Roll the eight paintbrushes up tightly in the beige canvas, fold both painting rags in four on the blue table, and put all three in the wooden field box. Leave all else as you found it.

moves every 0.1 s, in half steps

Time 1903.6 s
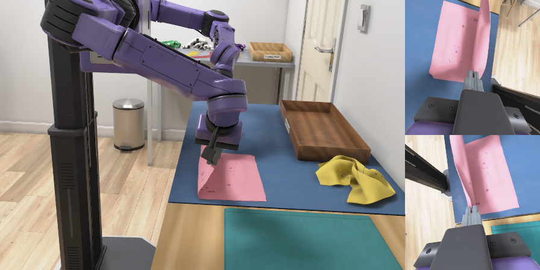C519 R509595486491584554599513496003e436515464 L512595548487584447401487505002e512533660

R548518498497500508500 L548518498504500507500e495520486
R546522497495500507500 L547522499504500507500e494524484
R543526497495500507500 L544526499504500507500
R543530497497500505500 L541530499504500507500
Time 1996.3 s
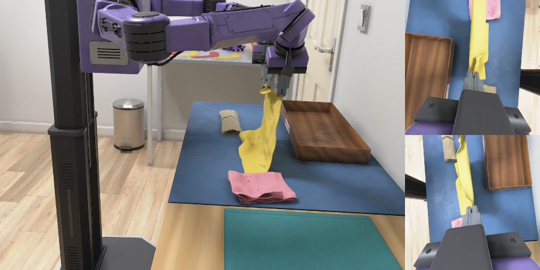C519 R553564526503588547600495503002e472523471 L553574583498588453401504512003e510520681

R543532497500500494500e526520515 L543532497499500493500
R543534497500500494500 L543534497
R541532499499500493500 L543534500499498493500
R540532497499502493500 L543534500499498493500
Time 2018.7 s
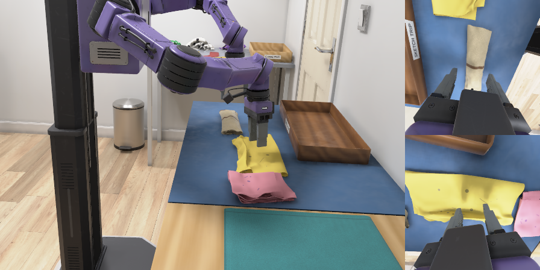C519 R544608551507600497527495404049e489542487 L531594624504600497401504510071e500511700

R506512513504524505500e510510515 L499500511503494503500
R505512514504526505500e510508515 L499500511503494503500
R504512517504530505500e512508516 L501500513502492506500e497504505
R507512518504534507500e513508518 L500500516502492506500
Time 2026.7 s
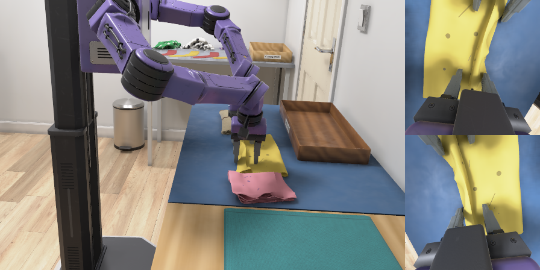C519 R535617539502598520600499492046e471543475 L535617573501598479400500494047e512530658

R500500500500500500496 L500500500500500500496
hold
R502500499500500500496 L500500500500500500496
hold
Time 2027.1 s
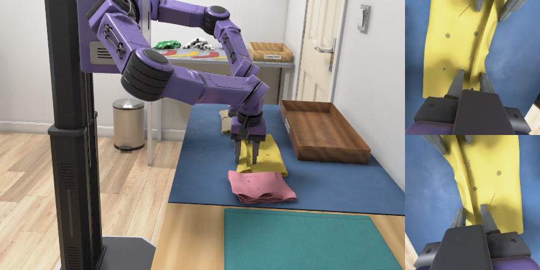C519 R535617539502598520600500492038e471543475 L535617573501598479400500494039e512530658

R501498502500500500497 L500500500500500500496
hold
R500500500500500500496 L500500500500500500496
R500500500
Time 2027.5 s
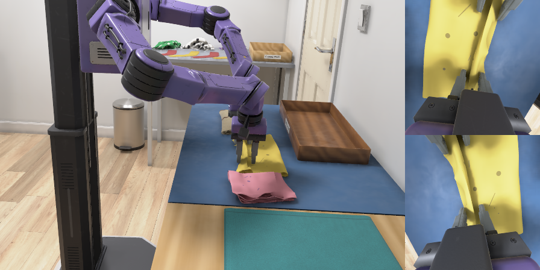C519 R535617539502598520600499492031e472543475 L536617573501598479400500494031e512530658

R500500500500500500496 L500500500500500500496
hold
R500500500500500500497 L500498500500500500497
hold
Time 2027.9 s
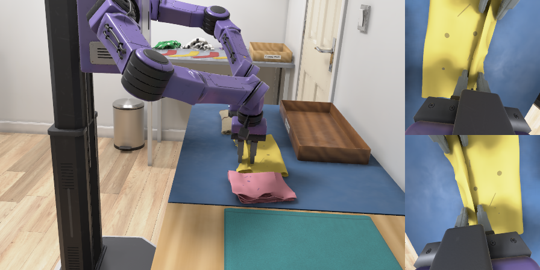C519 R535617539502598520600500492024e472543475 L536617573501598479400500494024e512530658

R500500500500500500496 L500500500500500500496
L500500500
R500500500500500500496 L500500500500500500496
hold
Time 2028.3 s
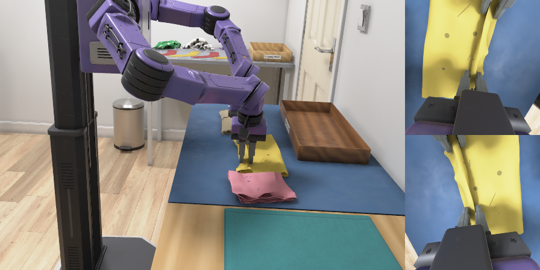C519 R535617539502598520600500492016e472543475 L536617573501598479400500494016e512530658

hold
hold
R498500501500500500496 L500500500500500500496
hold
R498500501500500500497 L500500500500500500497
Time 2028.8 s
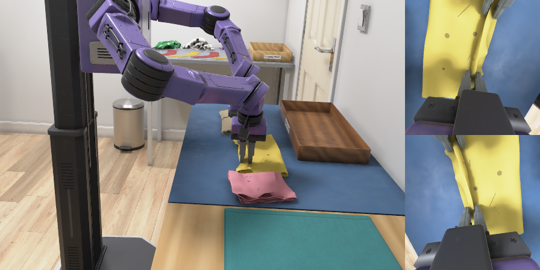C519 R535617539502598520600500492012e472543475 L536617573501598479400500494013e512530658

hold
L500500500500500500497
hold
R500498500500500500497
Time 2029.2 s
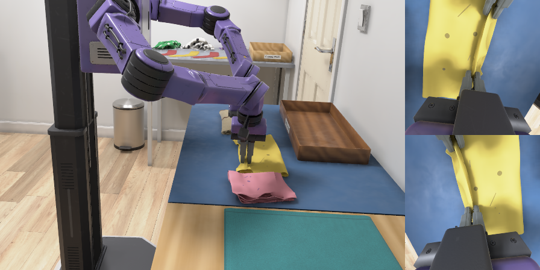C519 R535617539502598520600500492008e472543475 L536617573501598479400500494009e512530658

hold
L498500501500500500497
R500500500
R500500500500500500497 L500500503500500500497
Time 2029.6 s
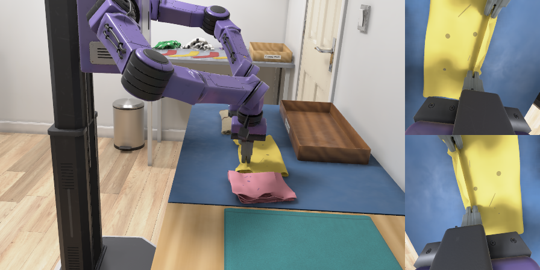C519 R535617539502598520600500492003e472543475 L535617573501598479400500494003e512530658

hold
hold
R502500499500500500505
L500502500
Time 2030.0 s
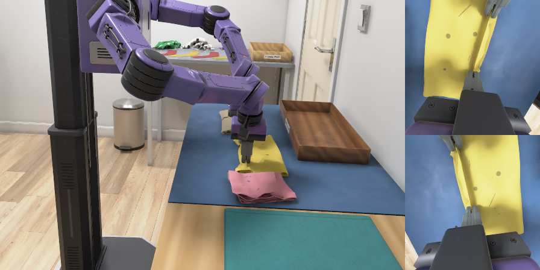C519 R535617539502598520600500492003e472543475 L535617573501598479400500494002e512530658

L500502500502500499505
hold
hold
L500502500500500500500
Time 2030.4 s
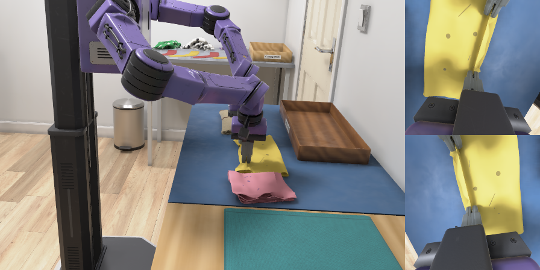C519 R535617539502598520600500492003e472543475 L535617573501598479400500494003e512529658

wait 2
R502492499 L503492500
R504482499 L506482500
R510470499e500498500 L510470499
R513462499 L513464499
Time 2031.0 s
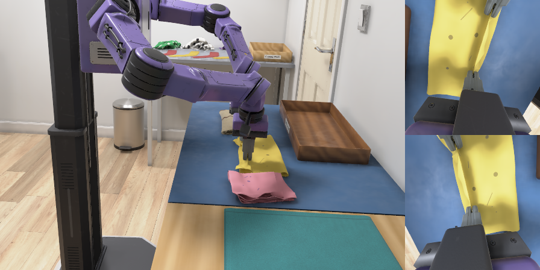C519 R536615539502598520600499492003e472542475 L536614573501598479400500494002e513528658

R518460500 L518460500500502500500
R521460500500498500500 L524460500500504500500e501492504
R528462499500496500500 L528462499500506500500e500494503
R531464499500494500500 L530464498500506500500
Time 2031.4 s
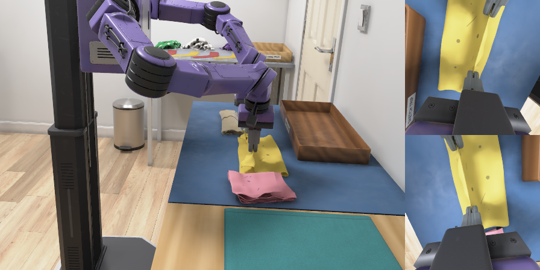C519 R539608539502598521600499493003e473542475 L540608573501598479400500496002e513526659

R528470499 L528470499500506500500
R523476499 L524478500500506500500
R514486498 L516486500
hold
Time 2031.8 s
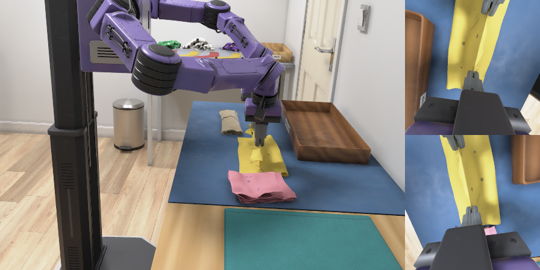C519 R543604539501598521600500495003e476541477 L544603573500598479400500499002e513525658

R503498500
hold
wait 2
R503496500 L501496502
R507492499500498497500 L506492500502500499500
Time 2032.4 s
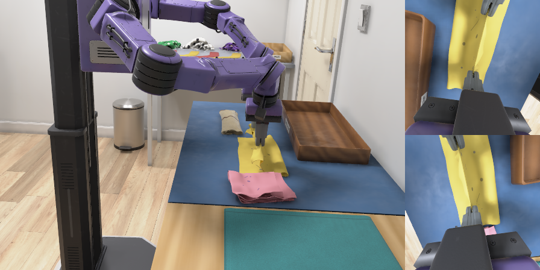C519 R544603539501598520600500495003e476541477 L545603573500598479400500499002e513525658

R513484499 L513484499500500497500
R519476497499500496500 L520476499500502494500
R526470496499500496500 L527470500
R530468498500500494500e514498507 L531468502500502494500
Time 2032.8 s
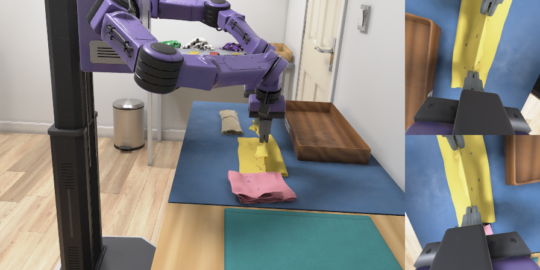C519 R546601538503598520600498496003e478540477 L547600572502598479400502500002e513523658

R533470498500500494500e512504508 L535470501500502494500
R537472497499500493500e516500510 L537472500500502494500
R539472496499500493500e516498510 L538474498499502493500
R540474497499500493500 L538474498499500493500
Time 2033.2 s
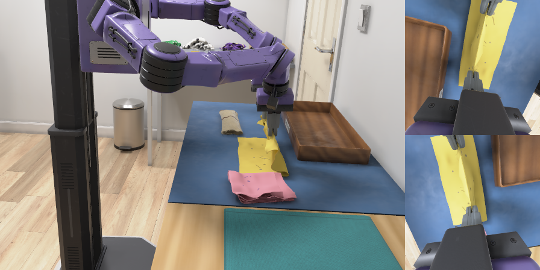C519 R553595538507598520600494496003e480540479 L553595572505598479400505501002e513521656

R540476497499500493500 L541478499501500492500
R543480497499500493500 L543480500501500492500
R544488496499500493500 L544488499501500492500
R546496497499500493500 L544496499e497510481
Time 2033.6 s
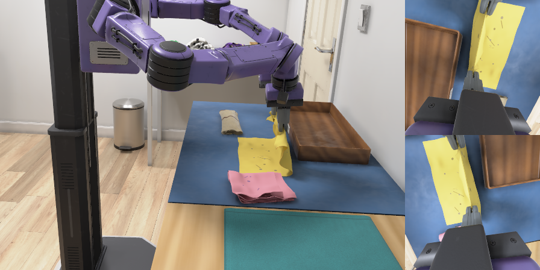C519 R560592538510597520599490496003e483539481 L560591572509597479400510501002e513520654

R546504497498500491500 L546506497499500493500e497518479
R543512497498500491500 L544514499499500493500e497518476
R538518498 L540518500e497522476
R531522497 L531522499
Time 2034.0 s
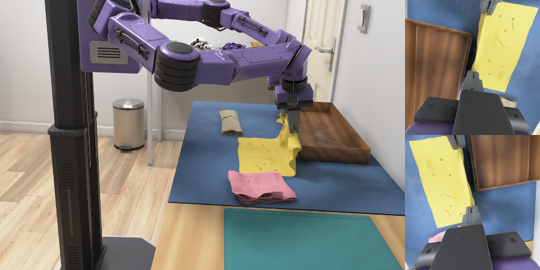C519 R567593537514597520599486496003e487540484 L568593572512597479401513501002e512523650

R521520497 L521520500
R514516498 L513516499
L506510500502500499500
hold
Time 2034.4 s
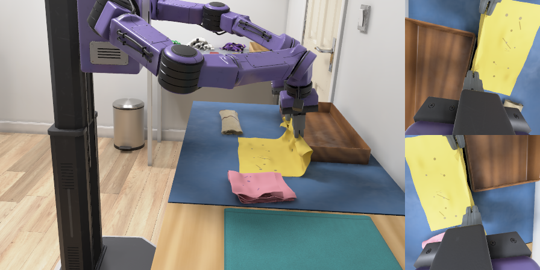C519 R570596537515597520599486496003e488542486 L571596572513597479401513501002e512526647

hold
hold
hold
hold
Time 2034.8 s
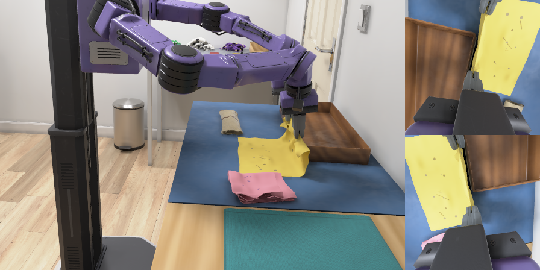C519 R570596537515597520599486496003e488542486 L571596572513597479401514501002e512526647

hold
R499500498
hold
hold
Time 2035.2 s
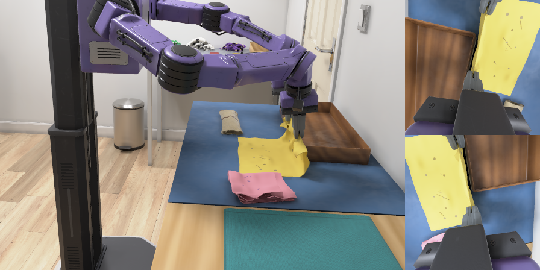C519 R570596537515597520599486496003e488542486 L571596572513597479401514501002e512526647

R500500500
hold
hold
hold
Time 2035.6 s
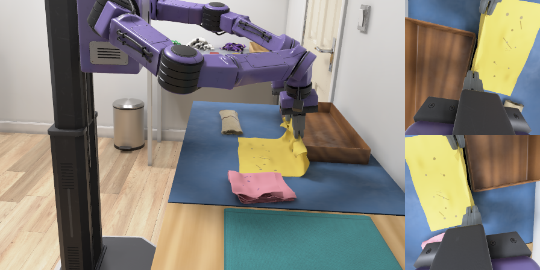C519 R570596537515597520599486496003e488542486 L571596572513597479401514501002e512526647

hold
R497500500 L497500503
R492500499 L491500502
R482500500 L483500502
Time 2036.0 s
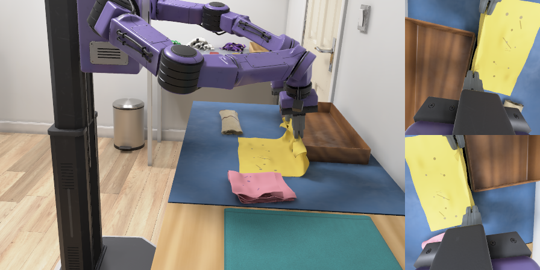C519 R570596537515597520599486496003e488542486 L570596572513597479401514501002e512526647

R472500501e478504484 L476498503
R464500502 L467498502
R462500502 L463500503
R460502503501500502500 L459502504
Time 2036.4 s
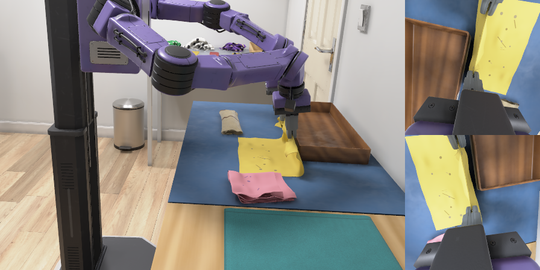C519 R565596538515597520599485496003e485542483 L566596572514597479401514501002e512524651

R459504501 L459506504500500503500
R459508501501500504500 L460508503501500504500e501502520
R460512500500500506500 L460512503500500506500e502502517
R462516502500500506500 L463516503500500506500e502506511
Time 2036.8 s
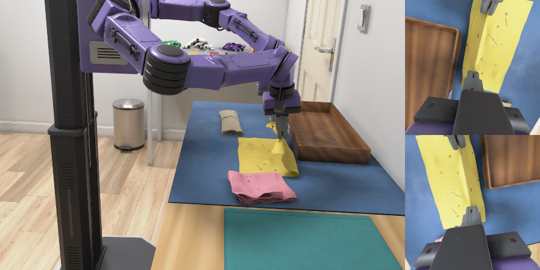C519 R558597538514597520599487496003e481541480 L559597572512597479401512501002e513523655

R464518502500500506500 L463518503500500506500e501502513
R464522502501500507500 L464522505501500507500e501508507
R466524500499500508500 L464524505501500507500
R469528501499500508500 L469526503502500509500
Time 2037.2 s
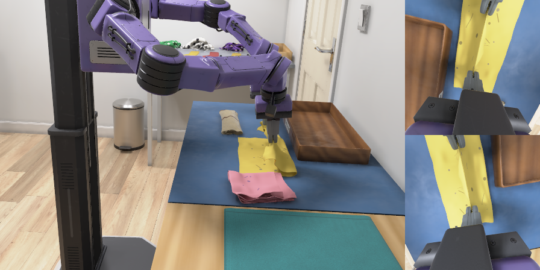C519 R552601538510597520599491496003e478541478 L553601573508597479400509501002e513524657

R472528501499500508500 L472528501501500510500
R474528501501500510500 L476528503501500510500
R479528500501500510500 L480528501499500511500
R486522499501500510500 L486522502499500508500
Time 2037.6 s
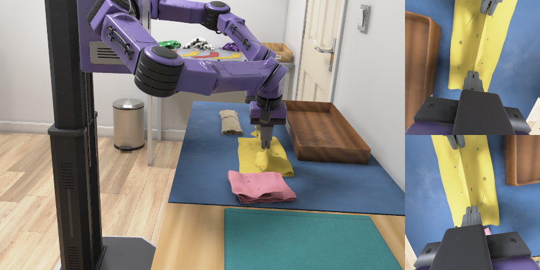C519 R548605538505598520600495496003e477542478 L549605573504598479400504501002e513526657

R492516499 L491518502501500507500
hold
R497504500
hold
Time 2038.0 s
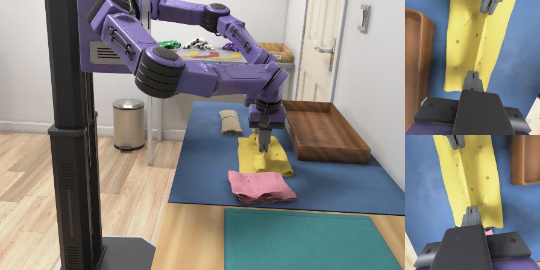C519 R546608538502598521600499496003e478542478 L547608573500598479400500501002e512527656

hold
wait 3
R497504500 L496504501
R493508498e494508500 L491508502
R489514499 L487512503
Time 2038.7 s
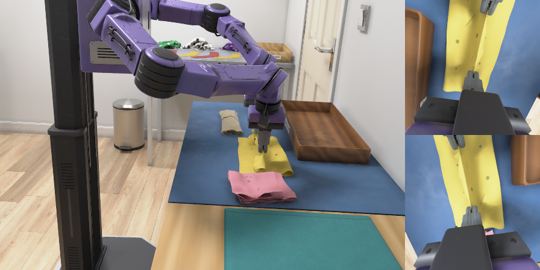C519 R546609538502598521600499496003e477543478 L547608573500598479400500501002e512528656

R486516499 L484516503
R483516499 L483518504
R483516499 L483518504
R485516498 L486516505e498512510
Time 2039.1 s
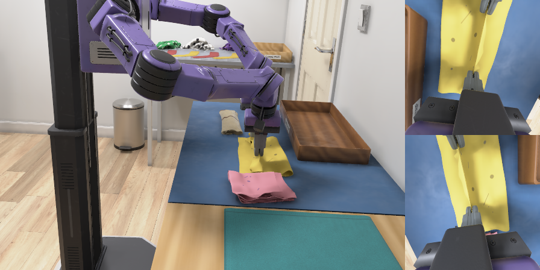C519 R543611538502598521600499496003e476544477 L544611573500598479400500501002e512528657

R487514498498500501516 L486514505500500500516
R485510498 L484510503
R481506503500500500519 L480506501500500500512
R479504503 L477504501
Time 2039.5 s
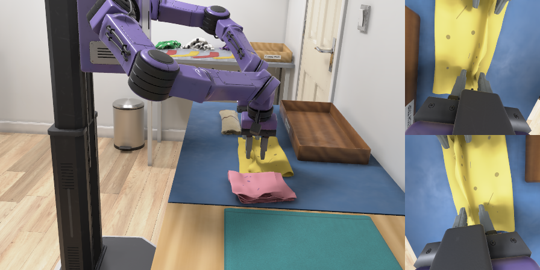C519 R541613538501598520600499496030e474544477 L542613574500598479400500501030e512530658

R479502503500500500510 L477500501500500500510
R482498500 L484496500
R489494502 L490494501
hold
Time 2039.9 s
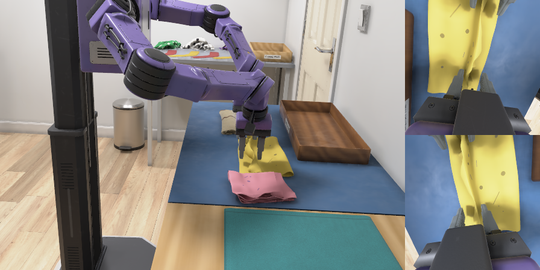C519 R537613538502598520600499496041e473543475 L538613574500598479400500501040e512528659

hold
hold
hold
R500496500 L500496500
R500490500500502500500 L500490500
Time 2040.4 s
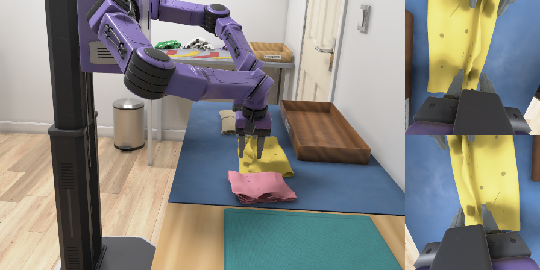C519 R537613538501598520600499496041e473542475 L538613574500598479400500501040e512528659

R500480500500504500500 L498480501
R499472498500506500504 L500470503500500500504
R499466498500508500500 L500462506
R500466500500512500505e495492494 L501460507
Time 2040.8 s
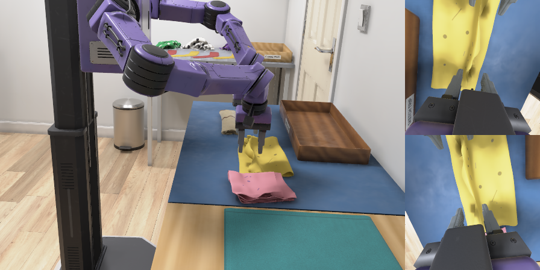C519 R537608538502598520600499492046e472540474 L538608574500598479400500501044e513525660

R501472502500516500500e497494497 L498468510
R503484503498520501500e499500498 L499478511502500499503
R503492503498522501500 L499484511503502500500
R503496503497522503500 L501488513
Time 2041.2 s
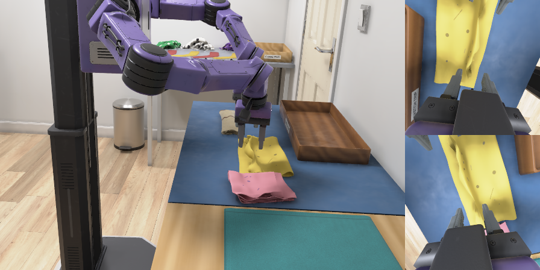C519 R538605539504598519598500481046e472540474 L538604576500598480400500501047e513522662

R504496502496524501500 L499488517
R505496503496524501500 L497490521503500500500e499496520
R505498506496526501500e508504506 L497490524
R507498508497526503500 L498490525503500500503
